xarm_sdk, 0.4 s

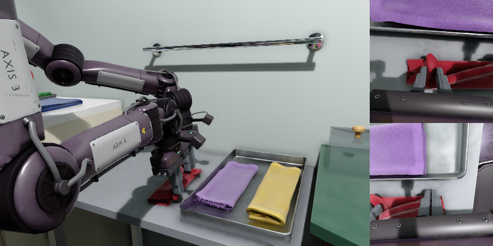R 452 -68 769, 19 0 -98, -91 -38 -18, 2. L 583 30 762, 6 -12 -99, -94 -34 -2, 19. Base. Camera 49 -569 1104, 64 73 -25, 75 -66 -4
right.set_servo_cartesian([452.4, -68.2, 768.9, -169.8, -4.0, -67.9])
right.set_gripper_position(12)
left.set_servo_cartesian([582.6, 30.0, 761.6, -179.0, -7.7, -70.2])
left.set_gripper_position(148)
base.move(0.0, 0.0, 0.0)

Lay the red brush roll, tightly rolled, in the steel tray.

right.set_servo_cartesian([452.6, -68.3, 768.8, -169.8, -4.0, -67.9])
right.set_gripper_position(30)
left.set_servo_cartesian([584.6, 26.6, 761.9, -178.0, -9.5, -70.2])
left.set_gripper_position(251)
base.move(0.1, 0.0, 0.0)
